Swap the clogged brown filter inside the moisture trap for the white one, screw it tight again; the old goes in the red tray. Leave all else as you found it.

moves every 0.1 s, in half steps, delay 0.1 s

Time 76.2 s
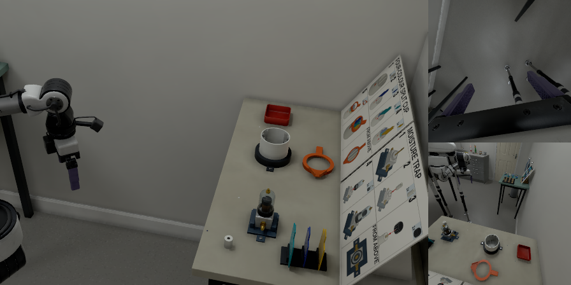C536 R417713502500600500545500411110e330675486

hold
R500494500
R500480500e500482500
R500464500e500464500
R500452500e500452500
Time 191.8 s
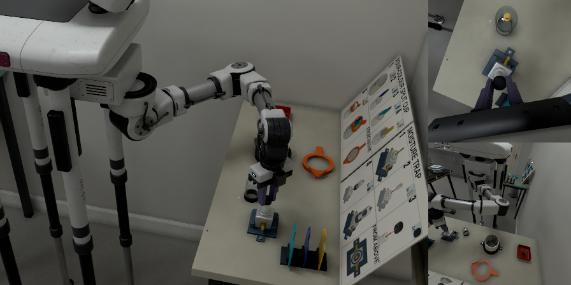C536 R546735504500600499585500553026e530690592

hold
R500500500
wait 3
R500500500500498500513
R498502501500494500500
R498502501503476500500
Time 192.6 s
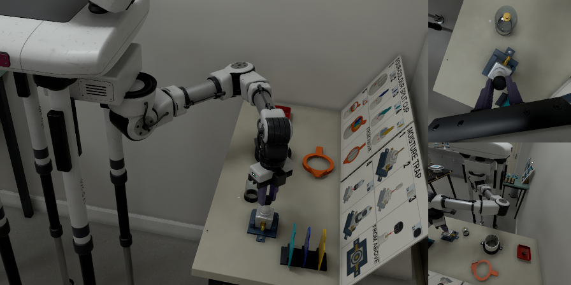C536 R546735504500600499585500553026e530690592

R498502501503452500500
R500500500500422500500e497482502
R500500500499400498500
R500500500499388498500
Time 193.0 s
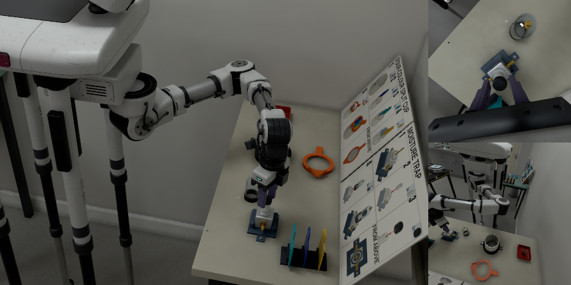C536 R545735504500600500556500583039e530688592

R500500500500384500500e497480500
R500500500500384500500
R500498500502386499500e496470501
R500500500502386499500
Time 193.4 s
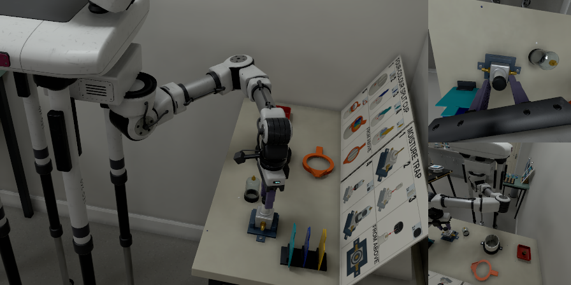C536 R545735504500600500477500597039e529684593

R500500500500384500500e494470499
R500500500499384498500
R500498500499386498500e493470500
R500500500500386500500
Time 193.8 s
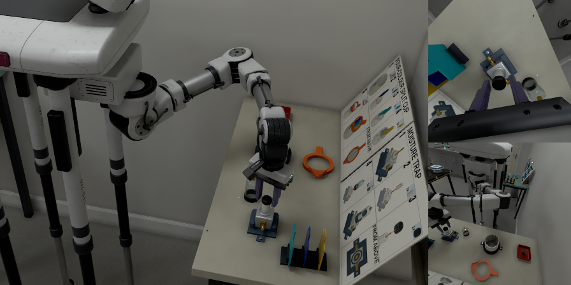C536 R545735504500600500413500549039e528679593

R500500500500386500500e493470497
R500500500500386500500
R500500500500386500500e492466496
R500500500502384499500
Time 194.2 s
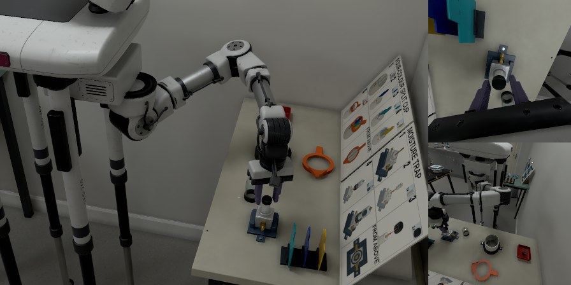C536 R545735504500600500405500470039e527673593

R500500500502384499500e491464494
R499500498499386498500e497494500
R500500500499386498500
R500500500500386500500
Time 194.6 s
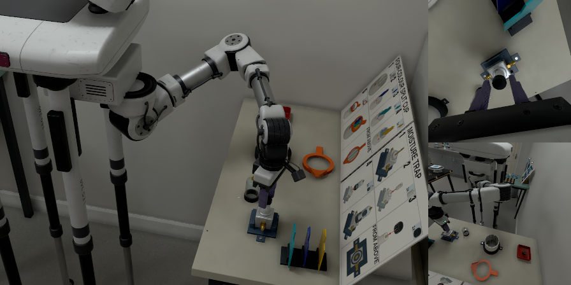C536 R545735504500600500458500409039e525667592

R501500502500384500500e500502500
R500500500500384500500
R500500500499386498500e500500500
R500500500500386497500e503508500
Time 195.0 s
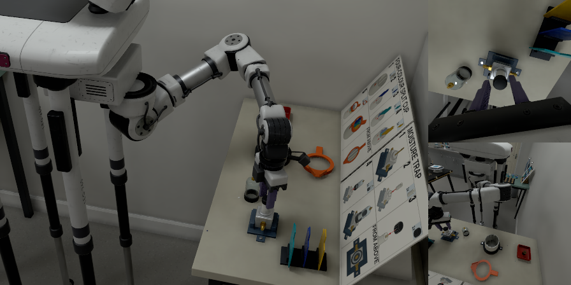C536 R545735504500600500539500408039e525667592

R499500498500388500461
R500500500500408500500
R501498502500436500500
R500500500500486500500
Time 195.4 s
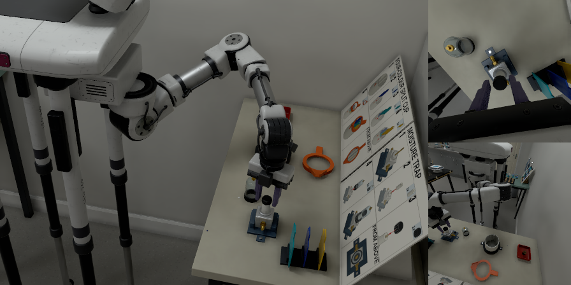C536 R545735504500600500590500456034e525667592

R500500500500534500500e503508500
R498500501500578500500
R498500501501602502500e508528504
R498500501501614502500
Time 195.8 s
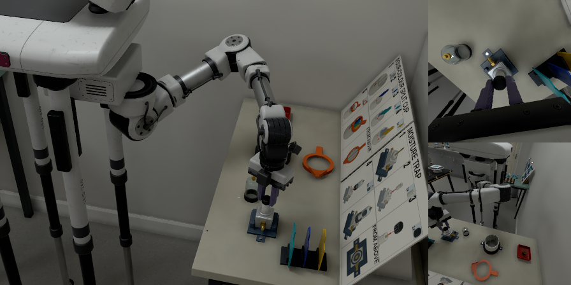C536 R546735504501600500572500431026e526668592

R498500501500616503500e508532504
R498500501500616503500
R498500501501616502500e507528503
R498500501501616502500
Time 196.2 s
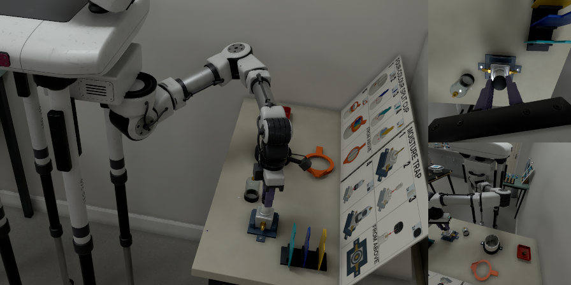C536 R546735504500600500498500400026e527675593

R498502501501616502500e506526501
R498502501501616502500
R498502501501616502500e506526498
R498502501501614502500
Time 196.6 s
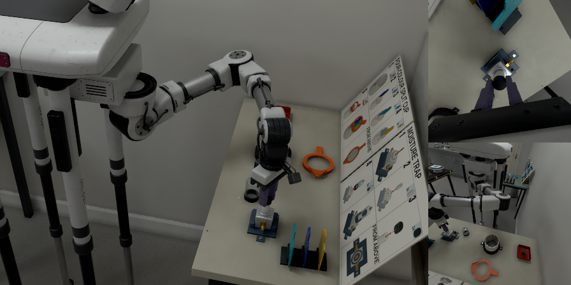C536 R546735504500600500425500434026e529681593

R498502501501614502500e504522499
R498502501501616502500
R498502501501616502500e505522496
R498502501501614502500
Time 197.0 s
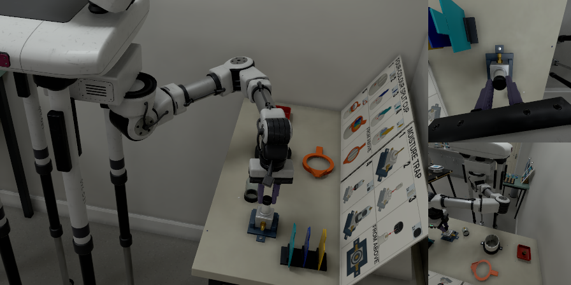C536 R546735504501600500401501511026e530686593

R498502501501614502500e503520498
R498502501501616502500
R498502501501616502500e502512499
R498502501501616502500e496482505
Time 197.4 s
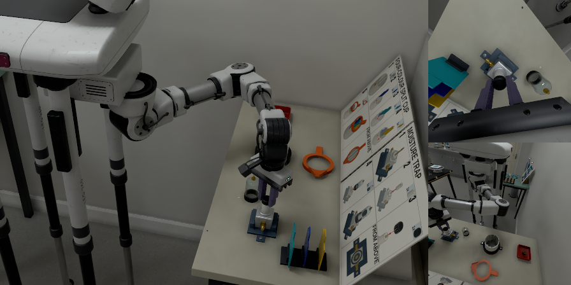C536 R546735504501600500441501580026e530690592

R498502501501616502500e497478502
R498502501502614503500
R498502501502614503500e503512498
R498502501501616502500
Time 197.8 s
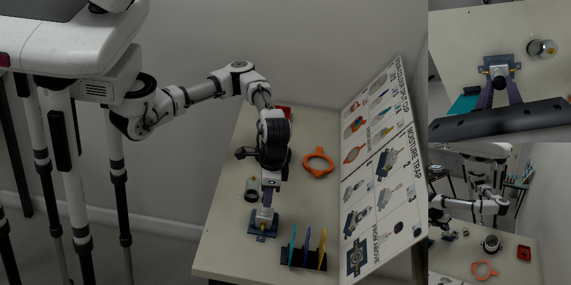C536 R546735504500600500519500598026e530689593

R498502501501612502500
R498502501501592502500e502510499
R498502501501568502500
R498502501501538502500
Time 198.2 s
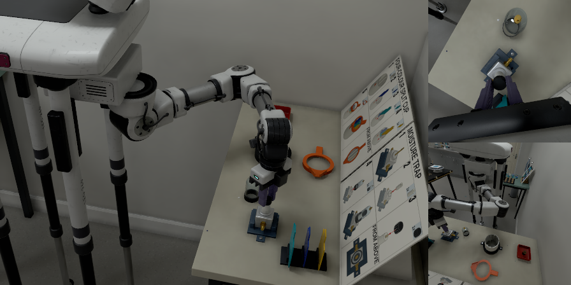C536 R546735504500600500579500561026e531692592

hold
hold
hold
R500500500500500500500
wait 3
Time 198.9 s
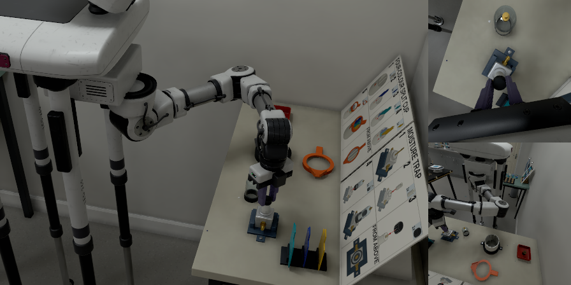C536 R546735504500600500586500552026e531693592

R498500501500498500514
R498500501500492500500
R498502501500474500500
R498502501500452500500
R500500500500422500500e498486501
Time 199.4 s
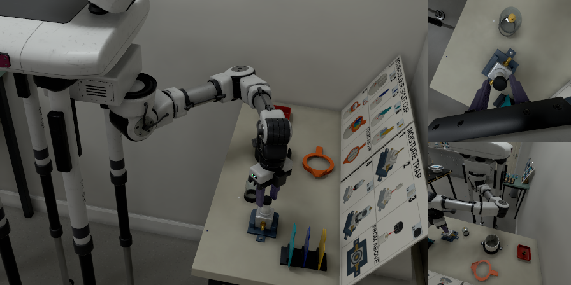C536 R545735504500600500578500562040e531693592

R500498500500398500500
R500498500500388500500e497478502
R500500500500386500500
R502500499502384499500e496476505
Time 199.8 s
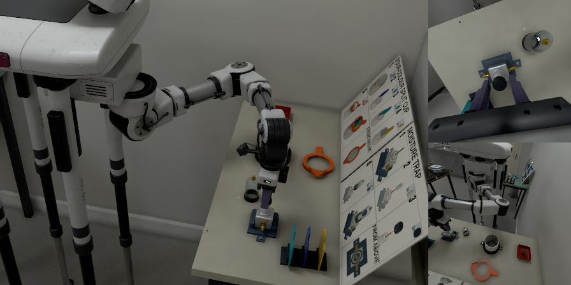C536 R545735504500600500518500598040e530690592

R502500499500384497500
R500500500500386497500e495476504
R500500500500386500500
R500500500500386500500e496474501
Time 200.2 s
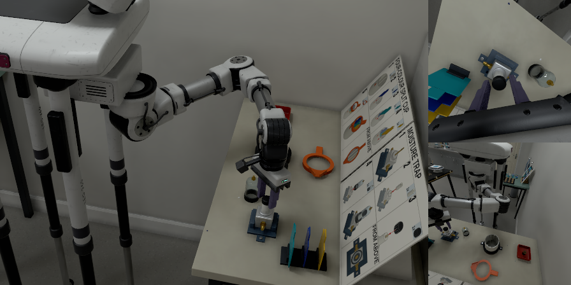C536 R545735504501600500448500586040e529685593

R500500500500384500500
R500500500499384498500e492470503
R500500500500386500500
R500500500500386500500e493470500
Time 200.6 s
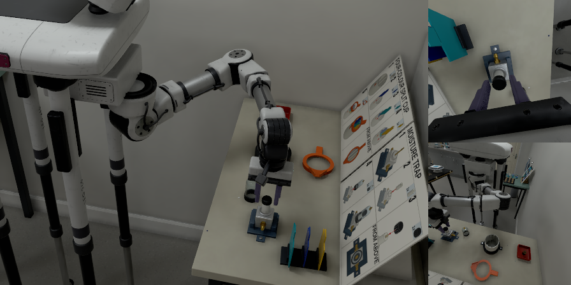C536 R546735504500600500400500510040e528680593

R500500500500386500500
R500500500502384499500e493468497
R499498498502384499500
R500498500499386498500e490466497
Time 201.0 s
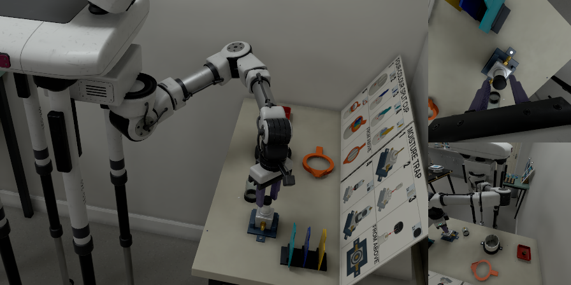C536 R545735504500600500425500433040e527674593

R500500500499386498500
R500500500500386500500
R500500500500386500500e500498500
R500500500500386500500
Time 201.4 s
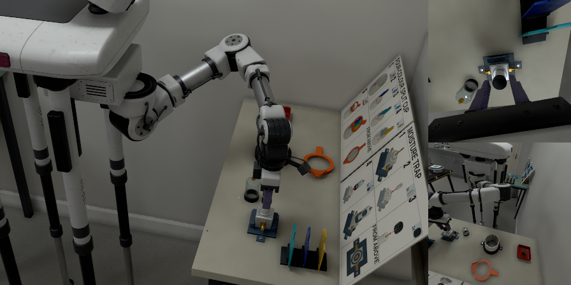C536 R545735504500600500498500400040e526668592

R500500500499384498500e500504503
R500500500500384497500e500502500
R500500500500388500460
R500500500500408500500
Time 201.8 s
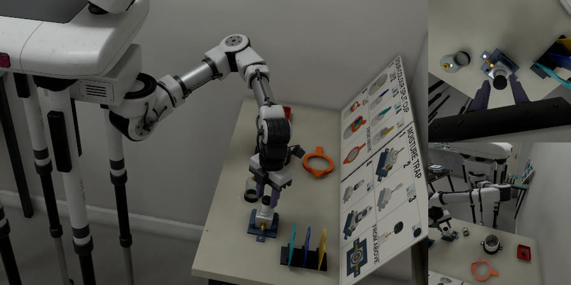C536 R545735504501600500565500424040e526668592

R500500500500438500500
R500500500500488500500
R498500501500534500500
R498500501500576500500e505520504
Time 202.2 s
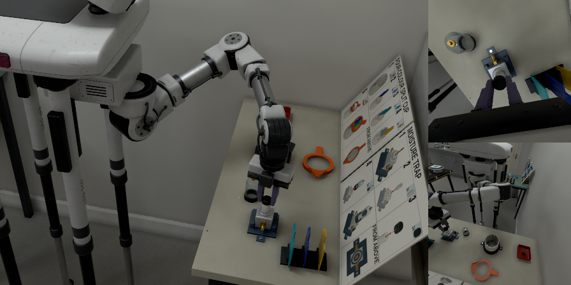C536 R546735504500600500589500455025e525666592

R498500501501602502500
R498500501501614502500e509534506
R498500501501616502500
R498500501501616502500e507528503
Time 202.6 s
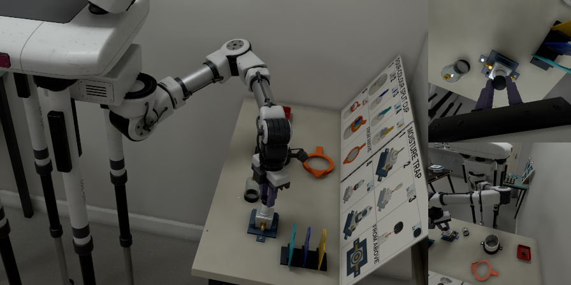C536 R546735504501600500547499412025e527672593

R498500501501614502500
R498500501501614502500e506524501
R498500501502616503500
R498500501502616503500
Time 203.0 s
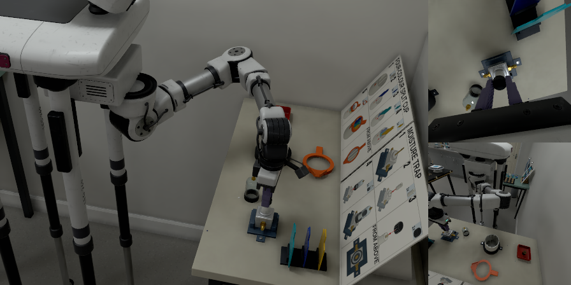C536 R546735504501600499468500405025e528678593

R498500501501614502500e506526498
R498500501500614500500
R498500501501616502500e504522499
R498500501501616502500
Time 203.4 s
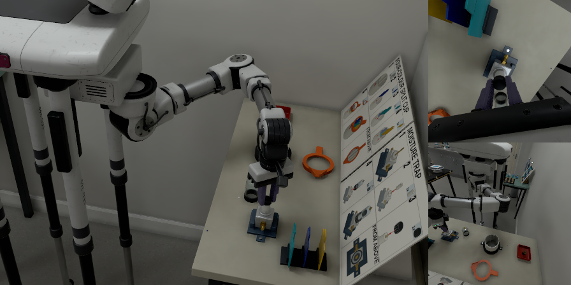C536 R546735504501600500408500460025e529684593

R498500501501616502500e503518500
R498500501500614503500
R498500501500614503500e504518495
R498500501501616502500
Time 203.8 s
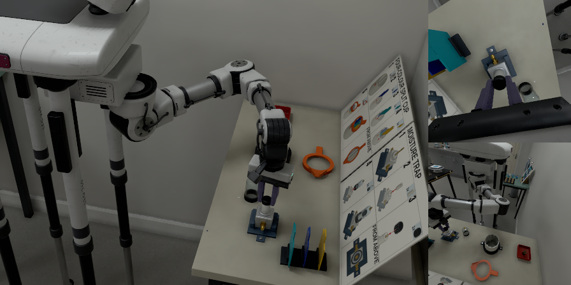C536 R546735504501600500409501540025e530688593

R498500501501616502500e502506499
R498500501501616502500e497480502
R498500501501614502500e499482498
R498500501501614502500
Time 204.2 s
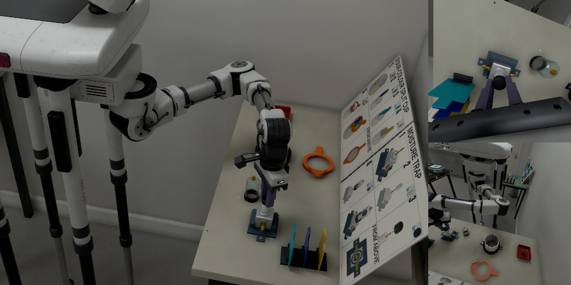C536 R546735504501600499478501598025e530689593

R498500501501616502500e504514495
R498500501501616502500
R498500501503612500500e500486497
R498500501503592500500e497470502
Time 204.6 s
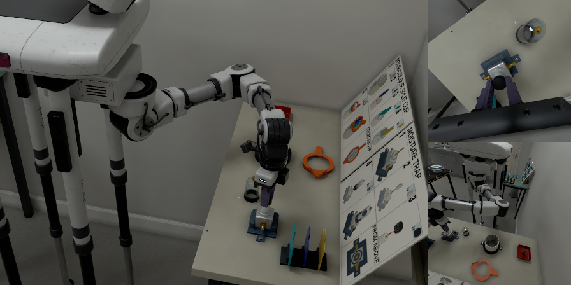C536 R546735504500600499557500582025e530691592

R498500501501566502500
R498500501501536502500
hold
hold
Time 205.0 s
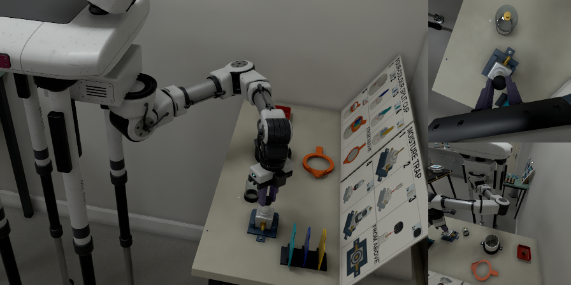C536 R546735504500600500585500553025e530689592

hold
R498500501500500500514
R498500501502494499500
R498500501502474499500
R498500501500450500500e499488498
R498500501500422500500
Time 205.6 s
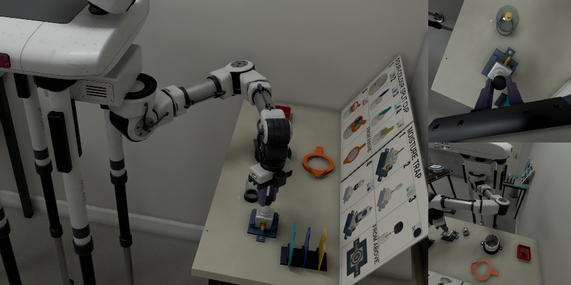C536 R546735504500600500581500558033e530689592

R500500500500398500500e497478500
R500500500502388499500
R500500500502386499500e496472501
R500500500500384500500
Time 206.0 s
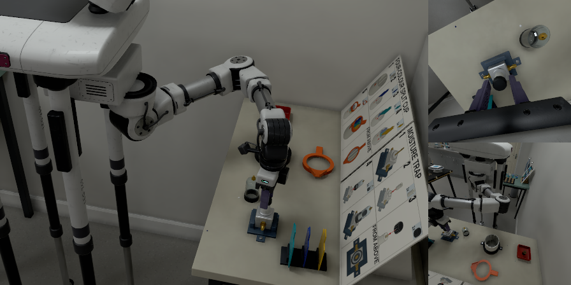C536 R545735504500600500528500596039e529685593

R501500502499384498500e492472503
R501500502499386498500
R500500500500386500500e493468500
R499500498500384500500
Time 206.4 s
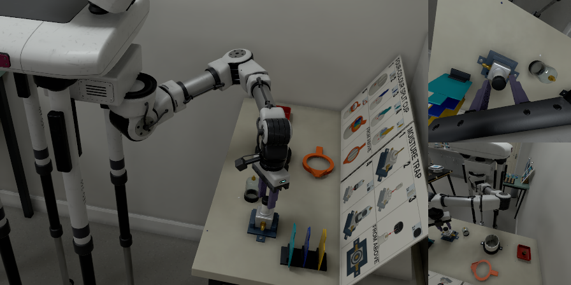C536 R545735504500600500457500590039e528680593

R502498499502384499500
R500498500502386499500e493470497
R500500500500386500500
R500500500499386498500e490466497
